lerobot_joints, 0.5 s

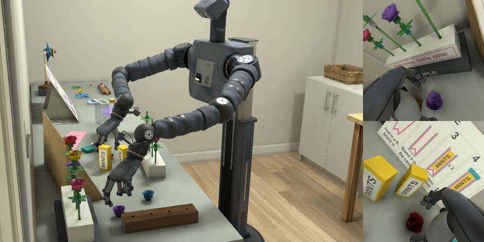R joints 68 32 -90 99 35 -65 69, 571 -71 55, 1 0 -100, 99 16 0, 65, tips 15 7 124, 24 87 126, 6 87 125, -10 40 66, -21 39 60. L joints 68 32 -66 41 53 -50 28, 755 377 69, 0 0 -100, -97 -24 0, 74, tips 15 -2 124, 24 -91 125, 6 -91 126, -10 -40 66, -21 -39 59. Torso joints 707. Base. Camera 1362 1549 732, -56 -77 -29, -81 58 2
{"right_j1.pos": 68.3, "right_j2.pos": 31.7, "right_j3.pos": -89.8, "right_j4.pos": 99.1, "right_j5.pos": 34.9, "right_j6.pos": -65.4, "right_j7.pos": 69.5, "right_grip.pos": 67, "right_thumb_x.pos": 15.1, "right_thumb_y.pos": 7.4, "right_thumb_z.pos": 124.2, "right_index_x.pos": 23.7, "right_index_y.pos": 87.4, "right_index_z.pos": 125.6, "right_middle_x.pos": 6.1, "right_middle_y.pos": 86.9, "right_middle_z.pos": 125.5, "right_ring_x.pos": -10.0, "right_ring_y.pos": 40.3, "right_ring_z.pos": 66.1, "right_little_x.pos": -21.5, "right_little_y.pos": 39.2, "right_little_z.pos": 59.6, "left_j1.pos": 68.2, "left_j2.pos": 31.5, "left_j3.pos": -66.3, "left_j4.pos": 40.8, "left_j5.pos": 52.8, "left_j6.pos": -49.7, "left_j7.pos": 27.5, "left_grip.pos": 77, "left_thumb_x.pos": 14.9, "left_thumb_y.pos": -2.5, "left_thumb_z.pos": 123.9, "left_index_x.pos": 23.7, "left_index_y.pos": -91.3, "left_index_z.pos": 125.0, "left_middle_x.pos": 6.1, "left_middle_y.pos": -91.3, "left_middle_z.pos": 125.6, "left_ring_x.pos": -9.8, "left_ring_y.pos": -39.9, "left_ring_z.pos": 66.3, "left_little_x.pos": -20.8, "left_little_y.pos": -38.8, "left_little_z.pos": 59.4, "t1.pos": 706.6, "forward.pos": 0.0, "left.pos": 0.0, "turn_left.pos": 0.0}

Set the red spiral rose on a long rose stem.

{"right_j1.pos": 65.7, "right_j2.pos": 31.0, "right_j3.pos": -90.4, "right_j4.pos": 96.6, "right_j5.pos": 32.1, "right_j6.pos": -63.1, "right_j7.pos": 70.0, "right_grip.pos": 51, "right_thumb_x.pos": 15.2, "right_thumb_y.pos": 15.9, "right_thumb_z.pos": 124.2, "right_index_x.pos": 23.7, "right_index_y.pos": 79.3, "right_index_z.pos": 125.6, "right_middle_x.pos": 6.0, "right_middle_y.pos": 77.4, "right_middle_z.pos": 125.5, "right_ring_x.pos": -10.1, "right_ring_y.pos": 40.3, "right_ring_z.pos": 66.2, "right_little_x.pos": -21.2, "right_little_y.pos": 39.2, "right_little_z.pos": 59.7, "left_j1.pos": 68.2, "left_j2.pos": 31.5, "left_j3.pos": -66.3, "left_j4.pos": 40.8, "left_j5.pos": 52.8, "left_j6.pos": -49.7, "left_j7.pos": 27.5, "left_grip.pos": 77, "left_thumb_x.pos": 15.0, "left_thumb_y.pos": -2.2, "left_thumb_z.pos": 123.8, "left_index_x.pos": 23.6, "left_index_y.pos": -91.5, "left_index_z.pos": 125.0, "left_middle_x.pos": 6.0, "left_middle_y.pos": -91.5, "left_middle_z.pos": 125.2, "left_ring_x.pos": -10.0, "left_ring_y.pos": -40.1, "left_ring_z.pos": 65.7, "left_little_x.pos": -21.0, "left_little_y.pos": -38.8, "left_little_z.pos": 59.0, "t1.pos": 706.7, "forward.pos": 0.0, "left.pos": 0.0, "turn_left.pos": 0.0}
